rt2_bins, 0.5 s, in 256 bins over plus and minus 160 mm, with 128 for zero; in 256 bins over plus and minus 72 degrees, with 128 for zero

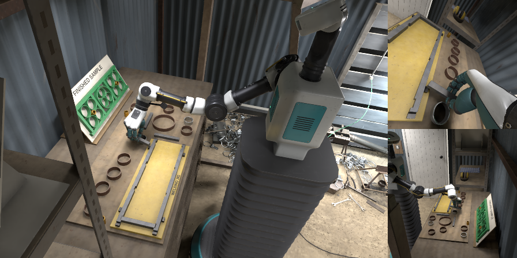R 610 -61 72, 0 1 -100, 33 94 1, 10, tips 15 33 124, 24 59 125, 7 59 125, -10 43 56, -22 42 51. Base. Camera 264 815 959, 8 -75 -66, -98 -18 9

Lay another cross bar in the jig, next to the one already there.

0 125 131 130 128 128 128 255 128 127 128 128 128 128 128 128 128 128 128 128 128 128 128 67 162 150
